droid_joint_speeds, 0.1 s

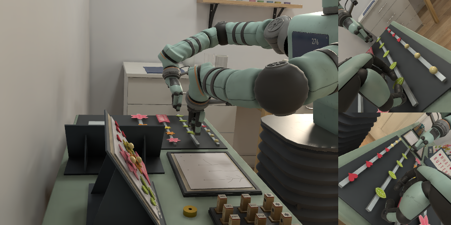R joints 52 84 -57 108 136 -64 -52, 427 -274 834, 0 0 -100, -1 100 0, 12, tips 14 22 90, 14 57 91, 5 37 62. L joints 77 41 -75 107 95 -56 5, 415 -34 828, 0 0 -100, 0 100 0, 4, tips 15 -27 90, 15 -50 92, 5 -37 54. Torso joints 196. Base. Camera 658 920 1152, -17 -95 -26, -99 16 5

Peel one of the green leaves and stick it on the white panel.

[0.00, 0.00, 0.00, 0.00, 0.00, 0.00, 0.00, 0.85, 0.000, 0.000, 0.000, 0.000, 0.000, 0.000, 0.000, 0.000, 0.000, 0.01, 0.01, 0.01, 0.00, 0.02, -0.01, 0.00, 0.97, 0.001, 0.009, 0.010, 0.000, 0.000, 0.000, 0.000, 0.000, 0.000, 0.000, 0.000, 0.000, 0.00]
